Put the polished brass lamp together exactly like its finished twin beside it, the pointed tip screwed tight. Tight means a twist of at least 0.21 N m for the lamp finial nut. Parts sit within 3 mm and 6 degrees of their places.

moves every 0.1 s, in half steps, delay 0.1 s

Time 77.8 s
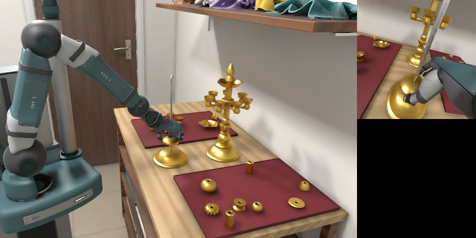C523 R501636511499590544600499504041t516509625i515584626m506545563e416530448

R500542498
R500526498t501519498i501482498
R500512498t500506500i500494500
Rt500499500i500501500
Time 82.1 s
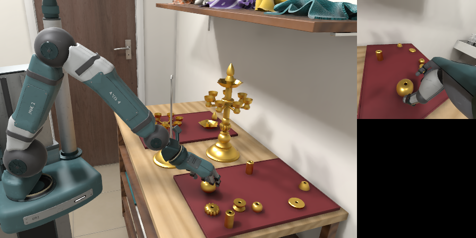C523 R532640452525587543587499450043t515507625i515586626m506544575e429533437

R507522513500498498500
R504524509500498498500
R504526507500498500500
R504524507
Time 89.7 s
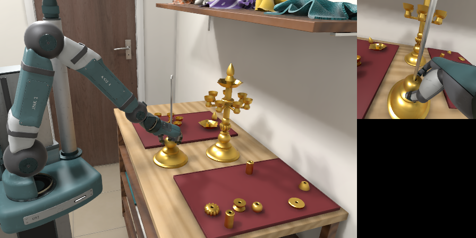C523 R501636511502587550600499498029t515516624i515575626m506545563e418531449

Rt500496500i500504500
Rt500491500i500510500m500499503
Rt501489499i501512499m500499506
Rt501495500i501507500m500500506
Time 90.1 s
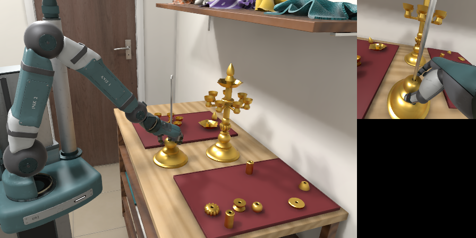C523 R501636511502587550600499498037t515511625i514581626m506544563e418531449

Rm500500506
Rt500502500i500499500m500500506
hold
hold
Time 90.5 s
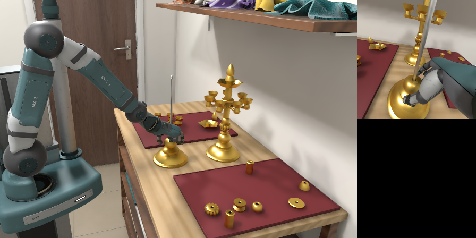C523 R501636511502587550600499498044t515506624i515587626m506544573e418531449

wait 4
R500502500
hold
hold
hold
R503496483500504500500
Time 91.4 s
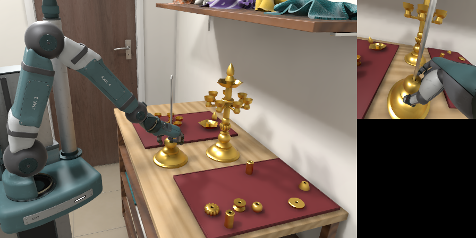C523 R501636511502587550600499498044t515507624i515587625m506544574e418531449

R509492464500508500500
R523492438500514500500
R536494422500520500500
R545498410500522500500
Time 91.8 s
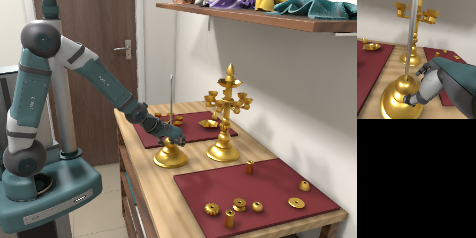C523 R502635506504587550600499494044t515507624i515587625m506544574e416530446

R551502404500524500500t500505500i500495500
R554506404500524500500
R558508403498524500500i500495500
R558508403498524498500t500504500i500496500
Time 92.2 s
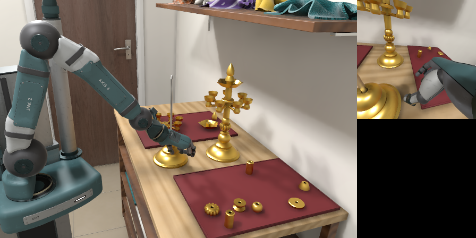C523 R513635485513586549597499475038t515510624i515583625m506544574e418530443

R558508401500524498500
R560508401500524498500t500503500i500496500
R560508403498522500500t501511499i501488499m500500498
R558510403498520500500t500504500i500495500m500500501
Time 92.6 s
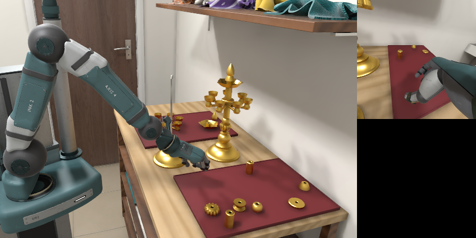C523 R524637468520586546592499461033t515514624i515579625m506544574e425532440

R558510401500520500500t500498500i500503500m500500501
R558508401500520498500
R558508403500520498500
R555508408500518500500
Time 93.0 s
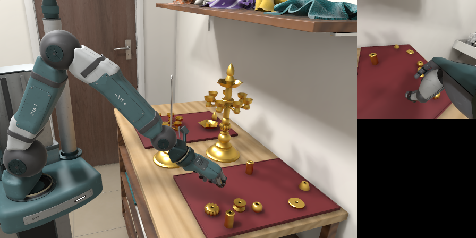C523 R537639449527587542585499448028t515517624i516576625m506544574e433535436

R550508415500514500500
R538506435498510498500
R522504457500506498500
R509500476500504500500
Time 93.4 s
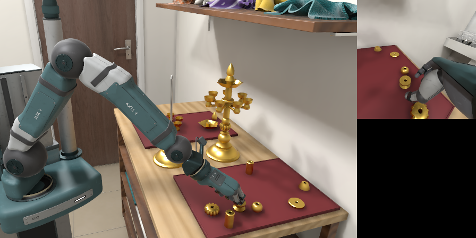C523 R549641430532587538578499438031t515515624i516578625m506544574e441540432

R504498489500502500500
hold
hold
hold
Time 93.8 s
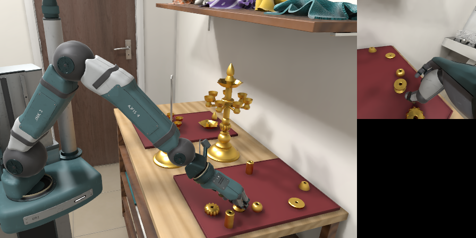C523 R550641427533587538577499436031t515515624i516578625m506544574e442540431

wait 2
R511506512500498500500
R520512527500494500500
R525520534500494500500
R525520532500494498500
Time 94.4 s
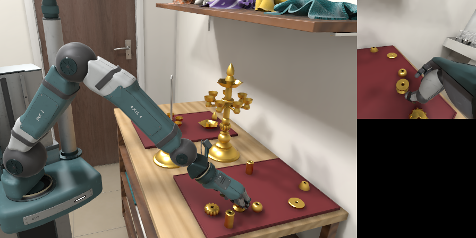C523 R552642429532587538578499438031t515515624i516578625m506544574e444542431

R517522523500496500500
R509520513500498500500t500506500i500494500
R503514506t500512500i500488500
Rt500512500i500488500
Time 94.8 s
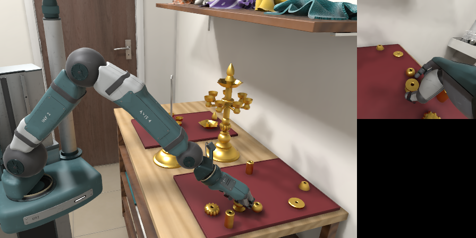C523 R556646434530587539580499440031t515515624i516578625m506544574e449545432

Rt500510500i500488500
Rt500502499i500497499
Rt501507498i501492497m500500497
Rt501512497i502488496
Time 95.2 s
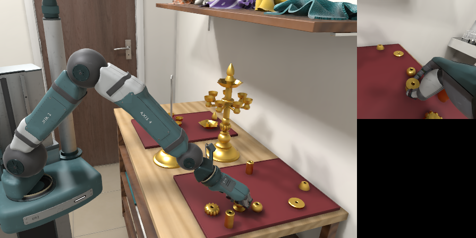C523 R556647435531587539580499440020t515522625i515570626m506544574e449545433

Ri502489497m500500497
Rt501513497i501487497m500500497
R498498500m500500497
R496486503m500500497
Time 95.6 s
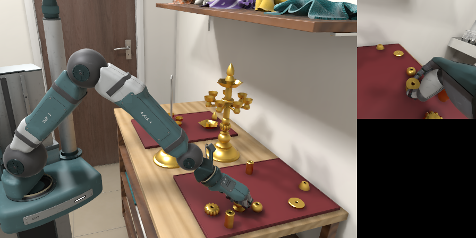C523 R556647435531587540580499440019t515523624i516569625m506544570e449545433

R495468507500498500500
R485448519500496500500i502487497m500500497
R476432533500494500500
R467422547500492500500m500500497
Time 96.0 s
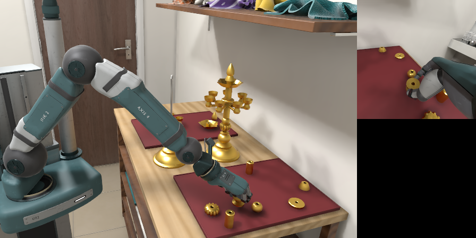C523 R555641437530587540581499441019t515523624i515569625m506544567e445542433

R460420557500490500500
R455420562500488500500m500501498
R454420564500488500500
R456420566500486500500
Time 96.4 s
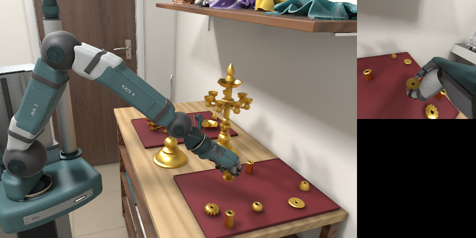C523 R547625447528587542585498447019t515523624i515569625m506544564e431534436

R454422568500486502500
R454422568500486502500
R454422568500486500500
R454422568500486500500
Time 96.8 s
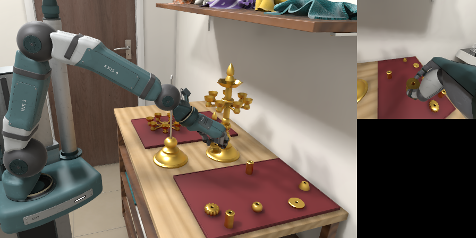C523 R537608461523587544590499456019t515523624i515569625m506545563e417530438

R454422568500484500500
R454422568500484500500
R454422568500484500500
R454422568500484502500
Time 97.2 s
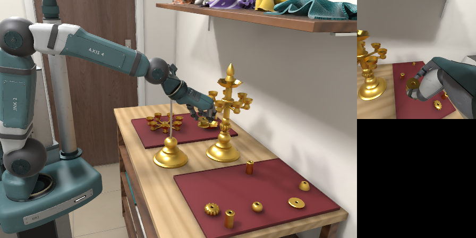C523 R527592474518587546594498466019t515523624i515569625m506545563e405528438

R452424568500484502500
R453424570502484500500
R451424571502482500500
R451426573500482500500
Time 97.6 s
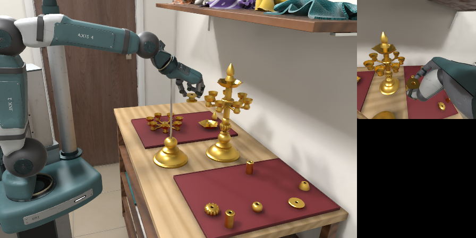C523 R517575488513587548597498477019t515523624i515569625m506545563e398527436

R451432573500482500500
R451446573500482500500
R452460568500482500500
R462476556500486500500
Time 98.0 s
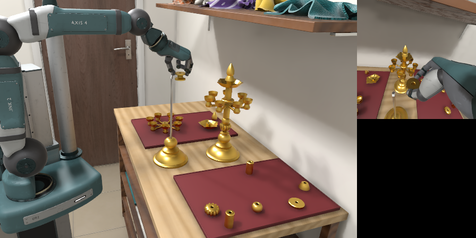C523 R507561502506587549600498490019t515523624i515569625m506545563e396527435

R472490542502490502500
R482500524
R494500509500498500500
hold
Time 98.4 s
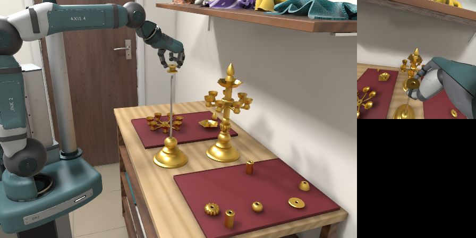C523 R501558511502587550600499498019t515523624i515569625m506545563e396527435

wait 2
R498500500
hold
R498500500
R498500500500500500500
hold
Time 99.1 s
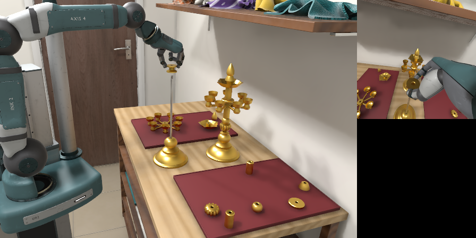C523 R500558511502587550600499498019t515523624i515569625m506545563e396527435

hold
R500508500
R500516500
R500518500
R500518500
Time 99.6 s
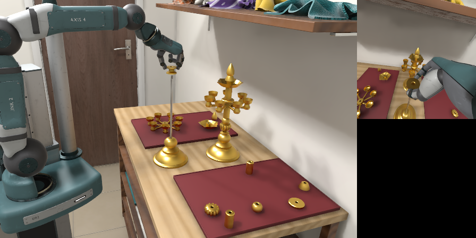C523 R500560511502587550600499499019t515523624i515569625m506545563e396527435

R500526498
R500538500
R500560500
R500580500
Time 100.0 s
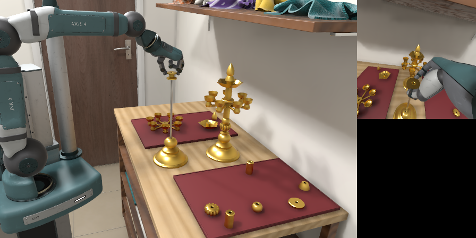C523 R501565511502587550600499498019t515523624i515569625m506545563e396527435

R500592500
R500596500
R500596500
R500596500
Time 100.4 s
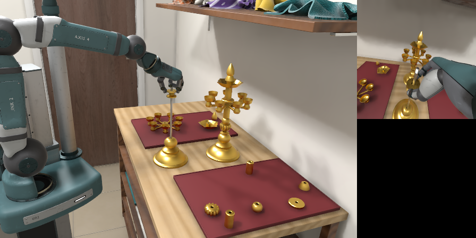C523 R501585511502587550600499499019t514523624i515569625m506545563e397527436

R498598498
R500596498
R500596500
R500592500
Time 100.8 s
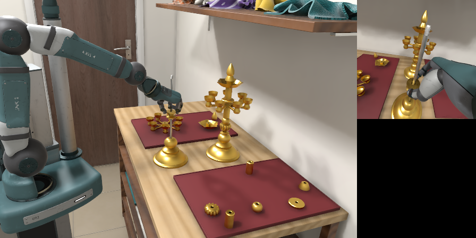C523 R501603511502587550600499499019t514524624i515570625m506545563e402528439

R500578500
R500558498
R500538498
R500522500t501509499i502489498
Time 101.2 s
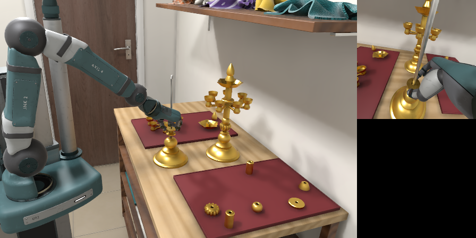C523 R501622511502587550600499499019t514524624i515570625m506545563e409529443

R500510500t500503500i500496500
R500504500t500499500i500501500
Rt500497500i500503500
Rt500495500i500505500
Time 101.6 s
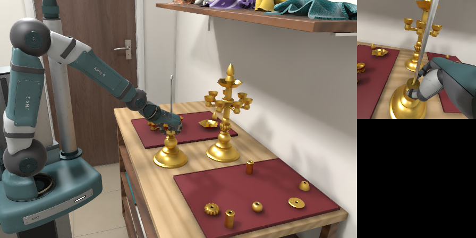C523 R501625511502587550600499498021t514522624i515571626m506545563e411529445

Rt501492500i500508500m500499505
Rt501495500m500498507
Rt501497500i500503500m500499507
Rm500500506
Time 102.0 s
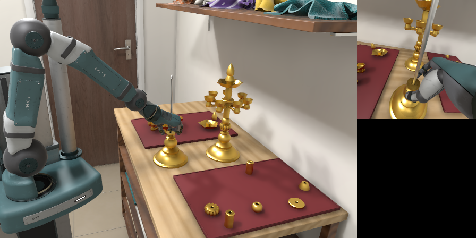C523 R501625511502587550600499498031t515516624i515578626m506544568e411529445

hold
hold
Rm500500501
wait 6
R501496484500504500500
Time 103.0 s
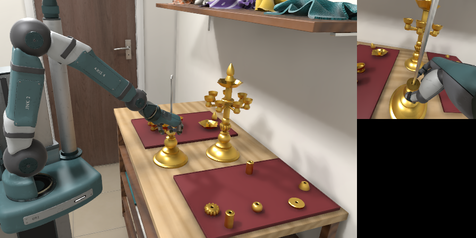C523 R501625511502587550600499498031t515515624i515579626m506543574e411529445

R503496463500508500500
R510500437500514500500
R517504419500518500500
R522510406500522500500
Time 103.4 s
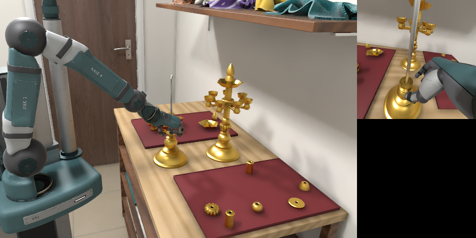C523 R502625504505586550600499493031t515515624i515579626m506543574e409528442

R527514399500524500500t500495500i500505500
R533518396498524500500
R533520398498524500500
R533520396500526500500
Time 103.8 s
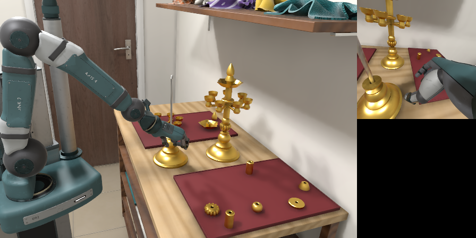C523 R507628484513586549597499476037t515512624i515582626m506543574e408528440

R533520396500526498500
R533522396498524498500
R534522395498524500500
R534520395500526500500
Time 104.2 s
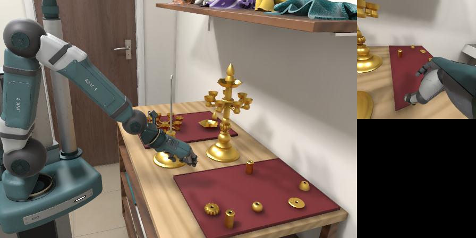C523 R513631466521586546592499461038t515510624i515583626m506543574e411529438

R534520393500524500500
R532522394498524500500
R533522396498522500500
R532520402500522498500
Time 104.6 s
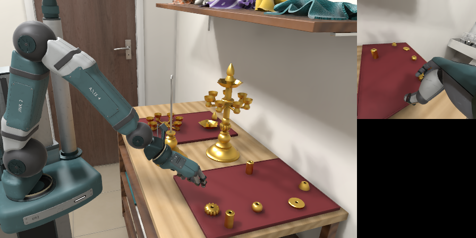C523 R521636443529587541583499444038t515510624i515583626m506543574e418530435

R529518409500520498500
R519514429498514500500
R513508453498508500500
R505504475
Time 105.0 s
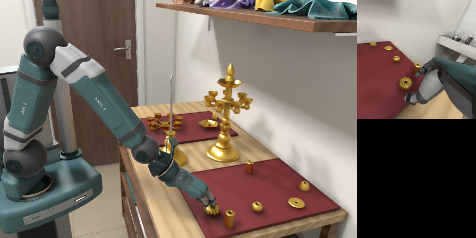C523 R527640426534587537575499434038t515510624i515583626m506543574e426532432

R502502487
hold
hold
hold
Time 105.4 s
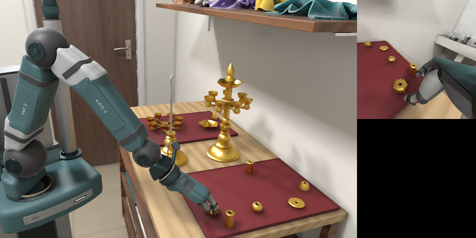C523 R528641422534587536574499432038t515510624i515583626m506543574e427533431

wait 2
R508506509
R516512519500496500500
R524520528500494500500
R526524530500494500500
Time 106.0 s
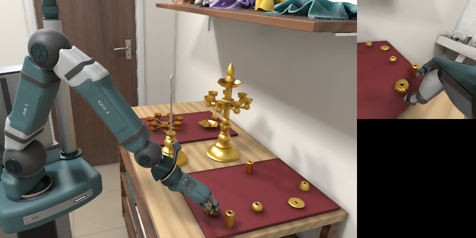C523 R529642424534587536574499433038t515510624i515583626m506543574e429534431

R521526522500494500500
R513524514
R506522509
R503520506t500507500i500495500
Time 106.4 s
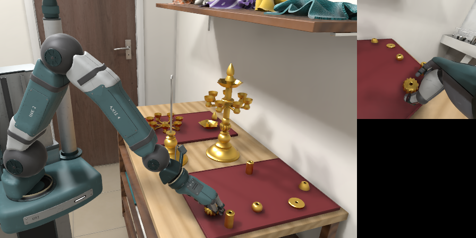C523 R534647429532587538577499436038t515510624i515583626m506543574e435537431

R503514504t500513500i500489500
Rt500513500i500489500
Rt500506500i500487499
R500502500i501493499m500500499
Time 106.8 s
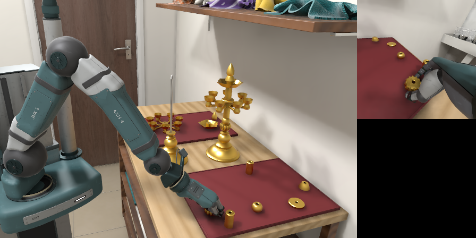C523 R534650430532587538577499437028t515517625i515577626m506543574e438538431

Rt501511498i502487497m500500497
Rt502518496i503482496
Ri502483496m500500497
Rt501520496i502481496m500500497
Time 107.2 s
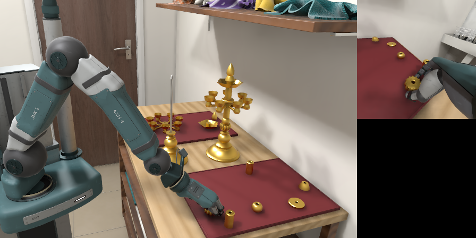C523 R534650430532587538577499437026t515518624i515575625m506543571e438538431

R500498500m500500497
R500488502500500498500t501519496m500500497
R497470507500498498500
R491448518500496500500t502520496m500500497
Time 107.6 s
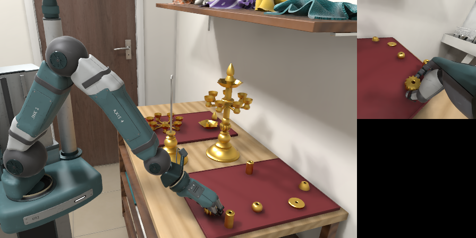C523 R534649430532587538577499437026t515518624i515574625m506544568e437538432

R484430534500492500500
R479420549500490500500m500500497
R477418560500488500500
R474418566500486500500
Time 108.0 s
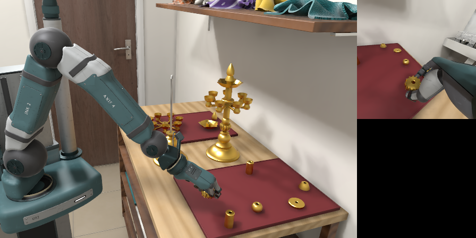C523 R531636436531587539580499440026t515518624i515574625m506544565e426532434

R473418571500484500500m500501499
R472418573500484500500
R473420572500484500500
R473420572500484502500
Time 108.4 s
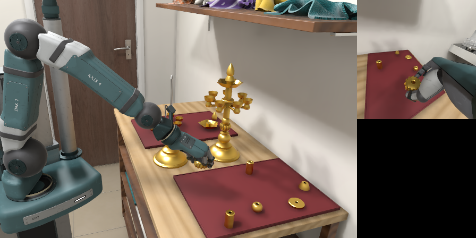C523 R525619450527587542586498450027t515518624i515574625m506544563e411528436

R473420572500484502500
R472420575502484500500
R472420575502482500500
R472420575500482500500
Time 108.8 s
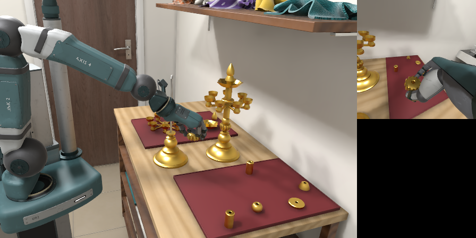C523 R520602465521587545592499460027t515518624i515574625m506545563e399527436

R472420575500482500500
R472420573500482500500
R472420573502482500500
R472420575502482500500
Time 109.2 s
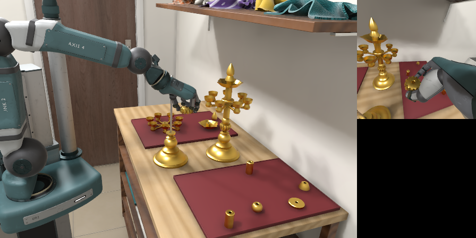C523 R514587478516587547596498471027t515518624i515574625m506545563e393527435

R472422577502482502500
R470426577500482502500
R468432578500482500500
R470448573502482500500
